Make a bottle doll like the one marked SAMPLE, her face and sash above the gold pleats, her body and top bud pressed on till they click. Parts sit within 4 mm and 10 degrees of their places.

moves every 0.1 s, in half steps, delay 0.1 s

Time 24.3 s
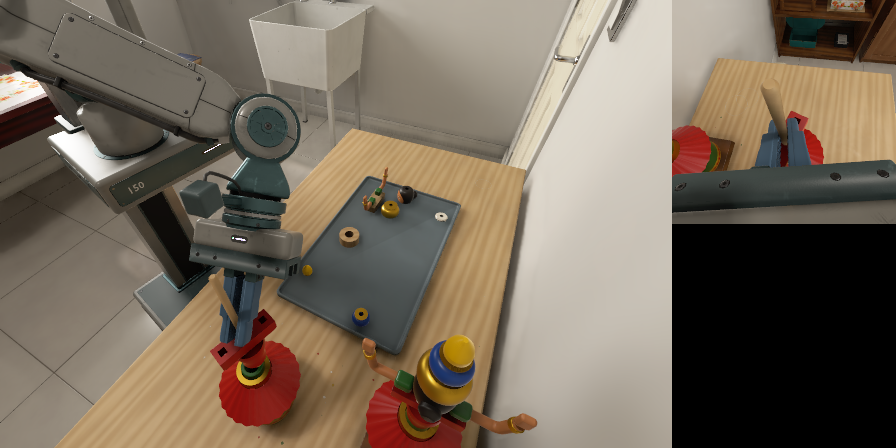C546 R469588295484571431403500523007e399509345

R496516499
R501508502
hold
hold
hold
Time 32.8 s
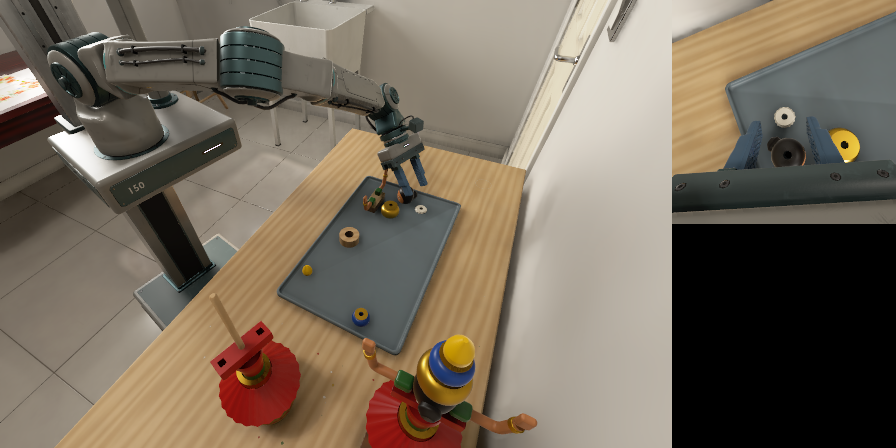C546 R548633416539579452422500437048e466548392

hold
hold
hold
R509516490
R519532481
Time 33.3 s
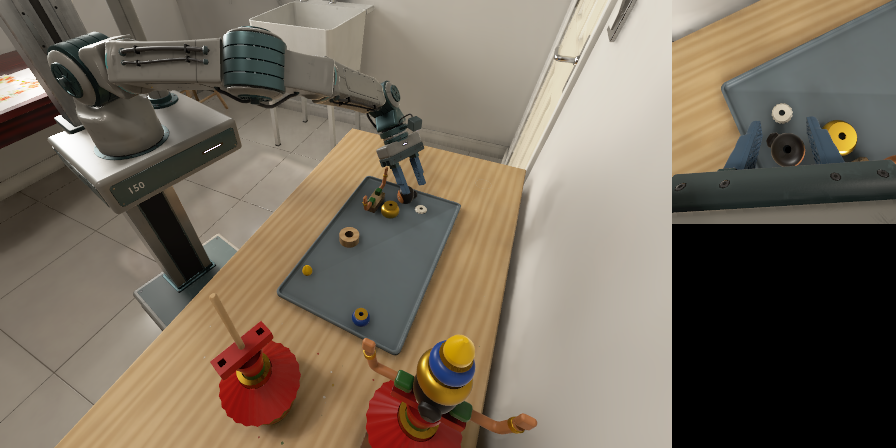C546 R548634416538579452421500439048e466549392

R521540476
R518536479
R514530480
R513526483
R511520488
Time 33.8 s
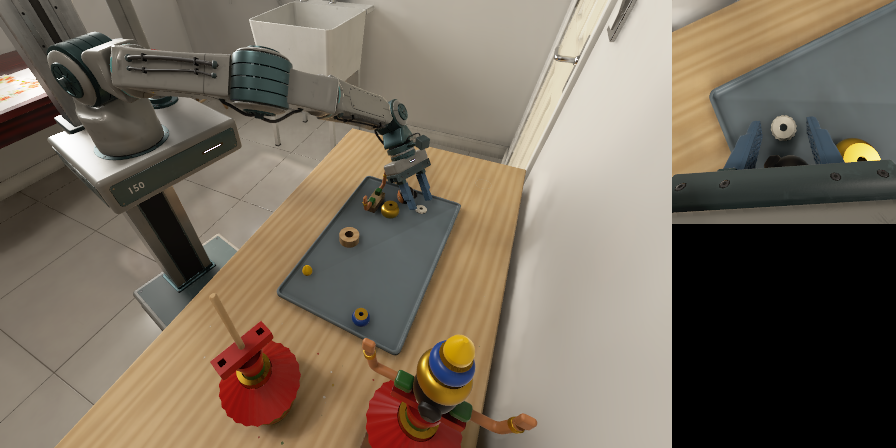C546 R553643411538579452421500439048e467556394

R506516492
R503510495
R501502497
hold
R500498500500500500460
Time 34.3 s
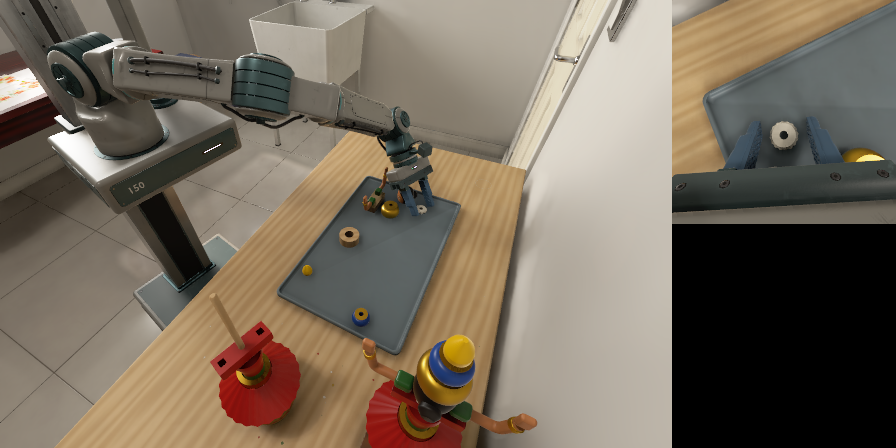C546 R554646409538579452421500439048e467558394

R500500500500500500460
R500500500500500500460
R498500501
hold
hold
hold
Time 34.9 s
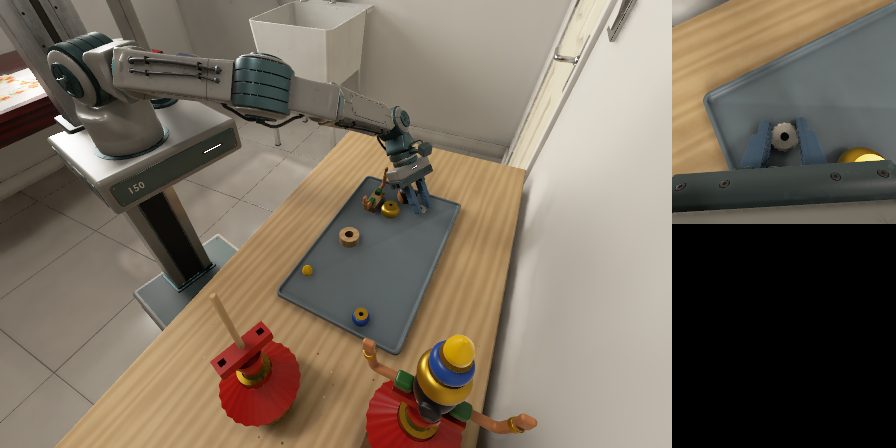C546 R554645410538579452421500439027e467558394

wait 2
R496470495
R489438485
R467422458500502500500
R443426433e459430421
R431430415500504500500e444430409
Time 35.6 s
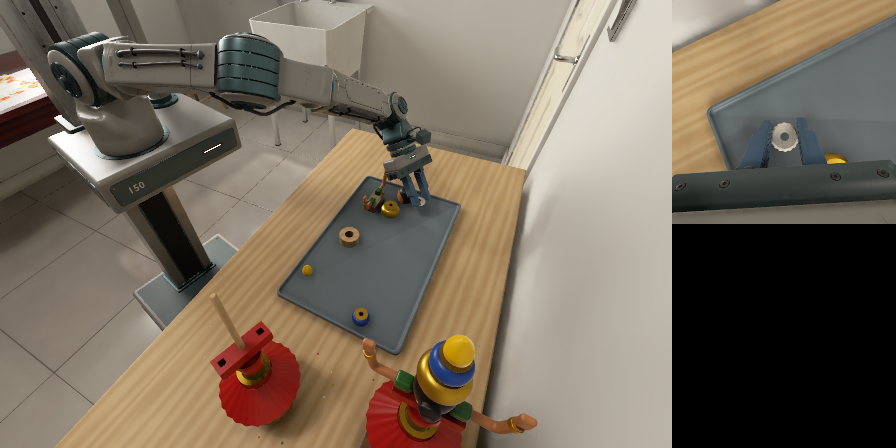C546 R547631402538579451421500439027e462545383

R426434413
R426438413
R426438411501502502500
R426438411501504502500
R426436411e412436441
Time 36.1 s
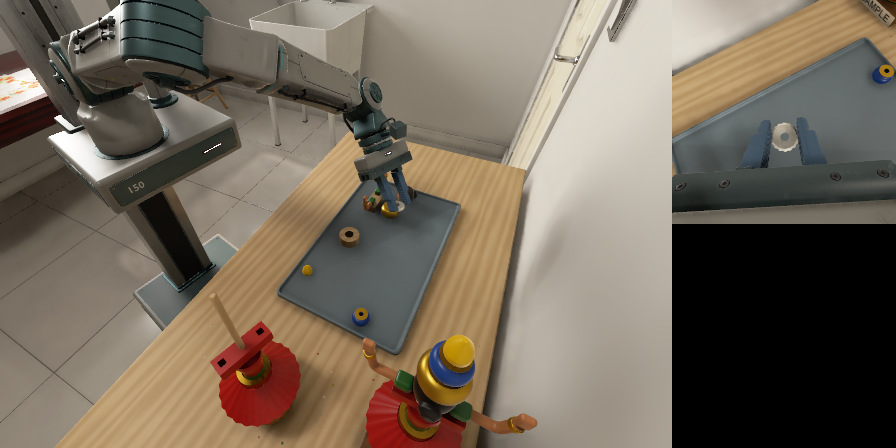C546 R528615378536579450419500441027e443526363

R426436413500502500500e406440445
R426438411500502500500e402440455
R426438411500502500500e402440466
R426438413500504500500e398442473
R426438411e396446480
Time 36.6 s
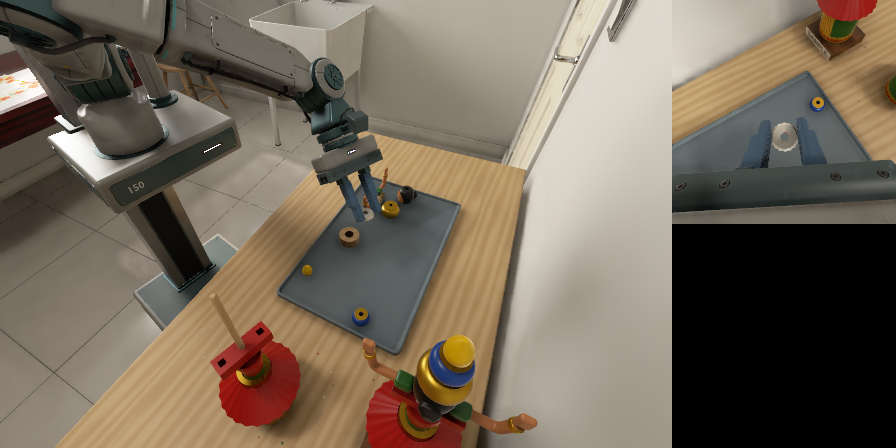C546 R509598355536579450418500442027e417510352

R426438413e397450488
R426436413500502500500e397454495
R426438413e399458502
R428438410500502500500e403462507
R426438411500502500500e407468512
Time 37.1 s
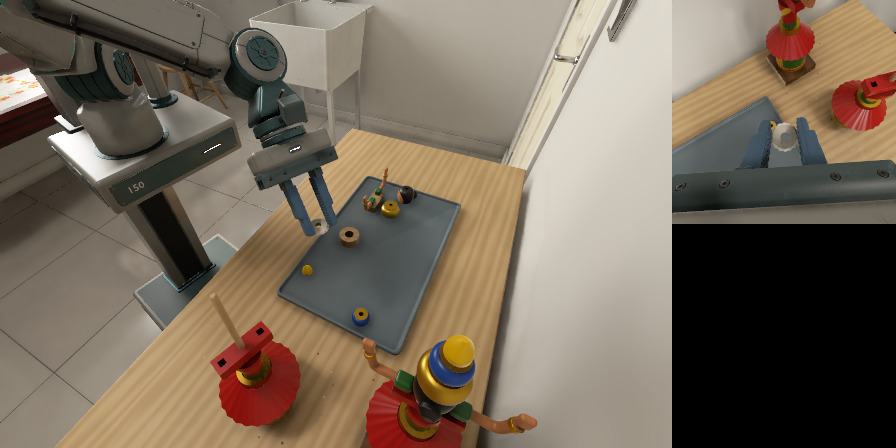C546 R489582331535579449417500444027e390498350

R426436413498504501500e412474513
R429438414e418482515
R435444421500502500500e429488514
R440452429e439492512
R451460443500502500500e454496507
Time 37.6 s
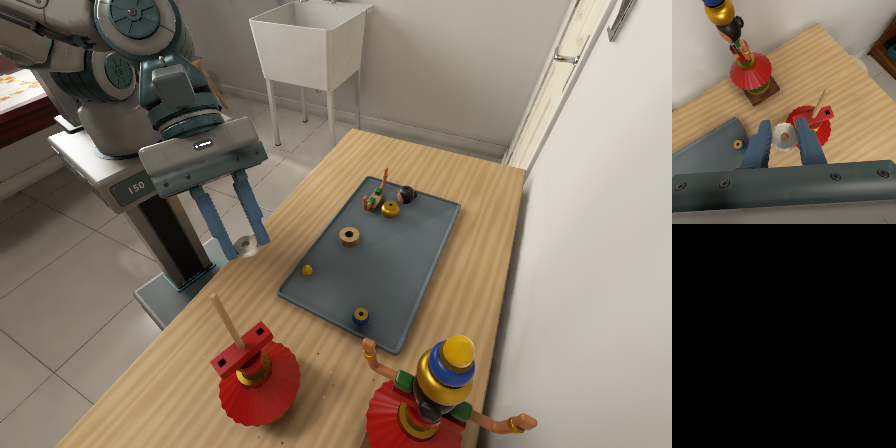C546 R472566310534579449416500445027e369493354

R464468455e468500505
R481482475
R493494492
hold
hold
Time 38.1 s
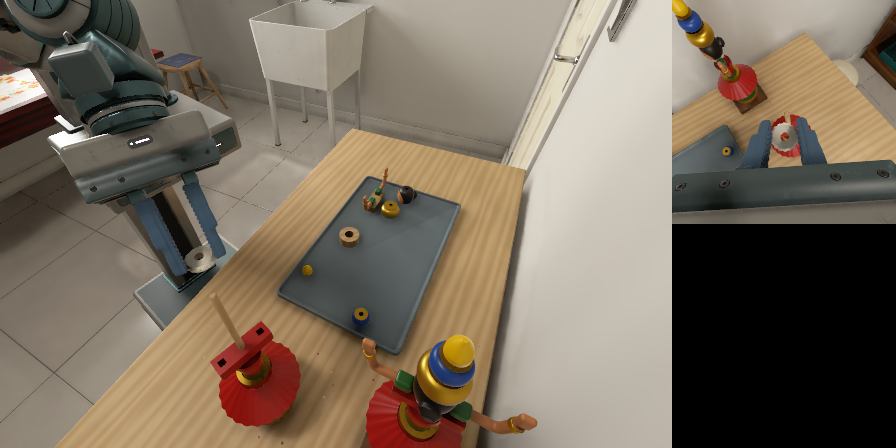C546 R467562304533579448416500446027e364493354

R511504477
R519508456
R518518460
R509522478
R503520495
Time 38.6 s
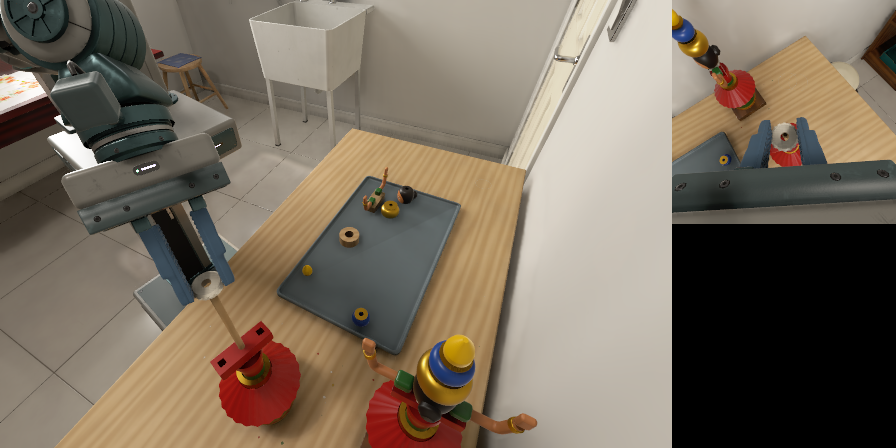C546 R470565297533579448416500446027e368498350

R500516500
R500510500
hold
hold
R500522500
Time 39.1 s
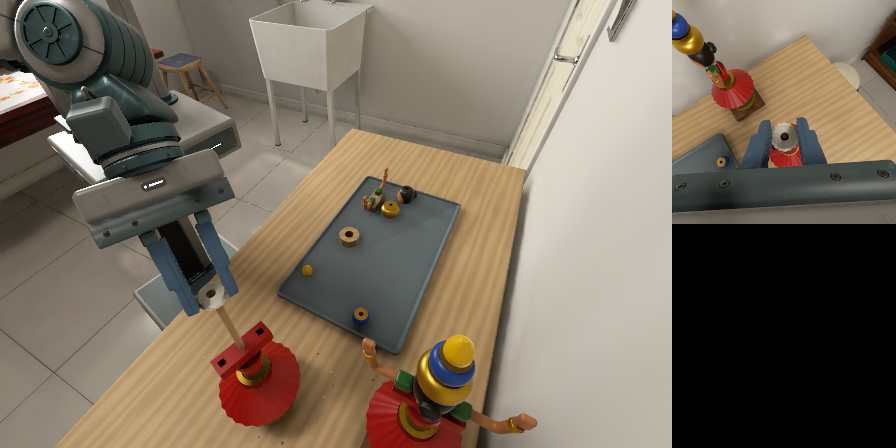C546 R470567296533579448416500446027e368498349

R500546500e505520484
R500568500e507528477
R500576500e511532475
R501574502e511532477
R501568502e510532480
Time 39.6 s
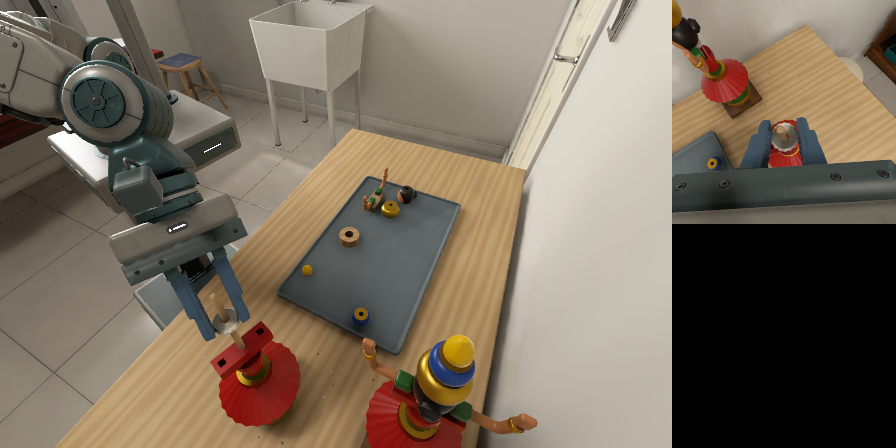C546 R470584296533579448416500446027e370505344

R498558501e509528482
R498548501e507524483
R501534502e506518487
R501526502500500500516e506514492
Re503510495
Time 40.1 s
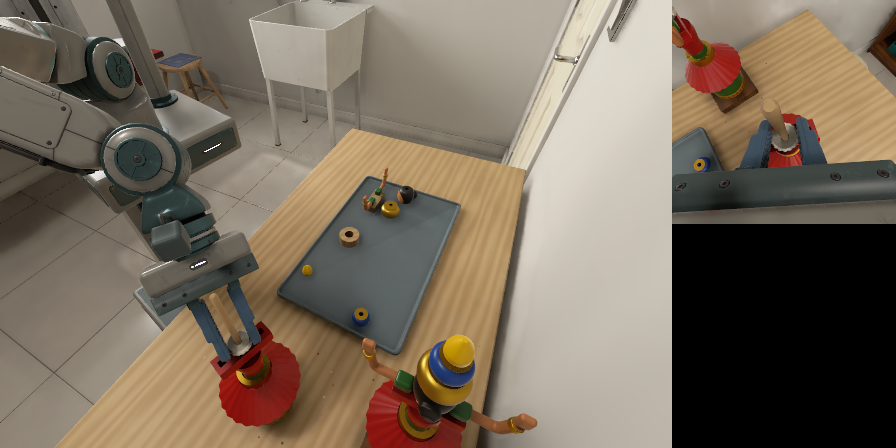C546 R470596297533579448416500446038e372511340

R500504500
hold
R500500500
hold
hold
R487482523
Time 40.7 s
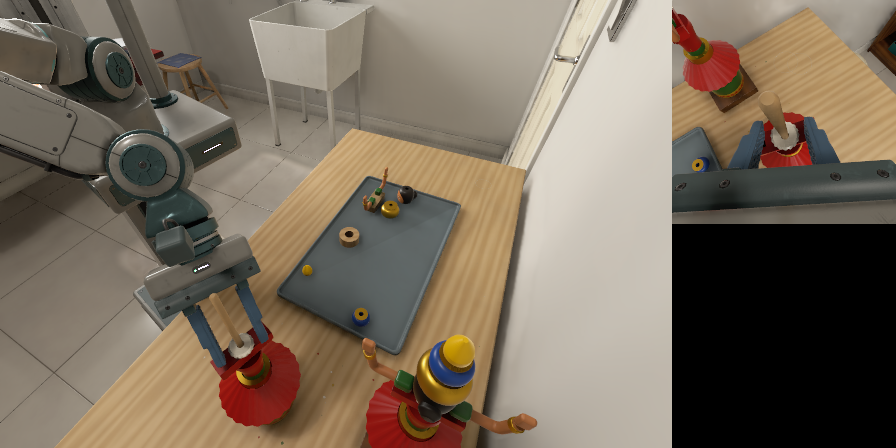C546 R470596297533579448416500446043e372512340

R477468550
R488468584497496499500
R510486604497492499500e503470520
R534506613495490497500e525490506
R547520613495488497531e546506493
